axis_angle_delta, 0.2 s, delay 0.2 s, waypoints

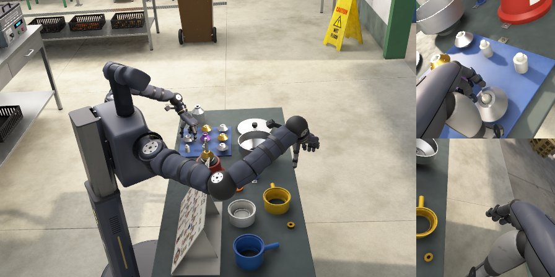R 537 -480 364, 0 0 -100, 87 50 0, 96, tips 15 -12 123, 21 106 124, 4 106 125, -13 107 122, -28 104 102. L 458 352 25, -23 -14 -96, -48 88 -1, 47, tips 15 -4 125, 15 -89 126, 6 -44 74, -10 -40 66, -22 -39 60. Base. Camera -336 -1480 1336, 37 74 -55, 87 -49 -7

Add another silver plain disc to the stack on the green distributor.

right position: 0.0 0.0 0.0; rotation: 0.19 -0.97 0.16 0.1; thumb: 0.0 0.0 0.0; index: 0.0 0.0 0.0; ring: 0.0 0.0 0.0
left position: 0.0 0.0 -0.1; rotation: 0.61 -0.79 0.06 0.3; gripper: 4.2; thumb: 0.0 -0.4 0.0; index: 0.0 0.3 0.0; middle: 0.0 0.0 0.0; ring: 0.0 0.0 -0.1; little: 0.0 0.0 0.0
base: 0.0 0.0 0.1
